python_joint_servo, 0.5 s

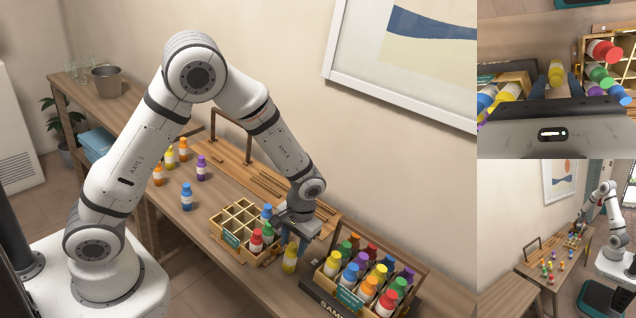R joints 30 26 117 0 36 -31, 460 -232 90, 1 0 -100, -1 100 0, 44. Torso joints 512. Base. Camera -86 -542 793, 58 57 -58, 73 -69 6
arm.servo_j([0.527, 0.457, 2.049, 0.002, 0.629, -0.542])
arm.gripper.move(0.044)
torso.move(0.512)
base.move(0.000, 0.000, 0.000)

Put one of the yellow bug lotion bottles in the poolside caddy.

arm.servo_j([0.527, 0.457, 2.050, 0.002, 0.628, -0.542])
arm.gripper.move(0.018)
